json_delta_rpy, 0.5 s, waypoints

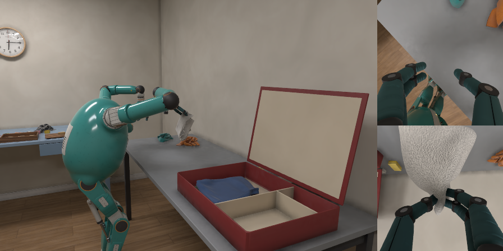R 511 -153 344, 78 -1 -63, 0 100 -1, 6, tips 0 -10 143, 12 15 145, -12 11 145. L 369 364 247, 7 5 -100, 75 -66 2, 54, tips 0 36 146, 12 -35 147, -12 -35 146. Base. Camera -251 -1803 608, 42 89 -18, 90 -43 0

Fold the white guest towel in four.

{"right": {"position": {"x": -25.7, "y": -0.4, "z": -25.0}, "rotation": {"roll": 0.3, "pitch": 1.5, "yaw": -0.9}, "grip": 0.00, "thumb": {"thumb_x": 0.0, "thumb_y": 20.0, "thumb_z": -11.0}, "index": {"index_x": 0.0, "index_y": -17.0, "index_z": -7.0}, "middle": {"middle_x": 0.0, "middle_y": -17.0, "middle_z": -7.9}}, "left": {"position": {"x": -0.1, "y": 0.1, "z": -0.2}, "thumb": {"thumb_x": 0.0, "thumb_y": -0.1, "thumb_z": 0.0}, "index": {"index_x": 0.0, "index_y": 0.0, "index_z": 0.1}, "middle": {"middle_x": 0.0, "middle_y": 0.2, "middle_z": 0.1}}, "base": {"forward": 0.0, "left": 0.1, "turn_left": 0.0}}
